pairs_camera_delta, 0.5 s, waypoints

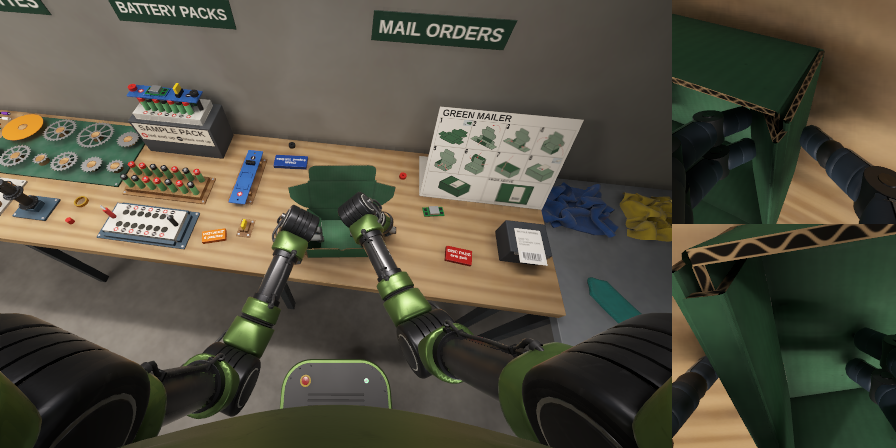R 116 28 974, -3 26 97, -100 -6 -2, 88, tips 0 -52 146, 12 55 146, -12 51 147. L -84 44 938, 31 14 94, -94 17 28, 30, tips 0 19 149, 12 -30 147, -12 -25 145. Base. Head 0 60. Camera 878, 0 -50 -87

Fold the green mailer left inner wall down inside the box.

R: position x=-1 y=+7 z=+10 rotation rx=-0.2 ry=+1.3 rz=-0.7 grip=-1 thumb thumb_x=+0 thumb_y=+1 thumb_z=+0 index index_x=+0 index_y=+0 index_z=+2 middle middle_x=+0 middle_y=+0 middle_z=+0 | L: position x=-1 y=+0 z=+2 rotation rx=-0.1 ry=+0.0 rz=+0.0 grip=-23 thumb thumb_x=+0 thumb_y=-13 thumb_z=-11 index index_x=+0 index_y=+5 index_z=+0 middle middle_x=+0 middle_y=+28 middle_z=-10
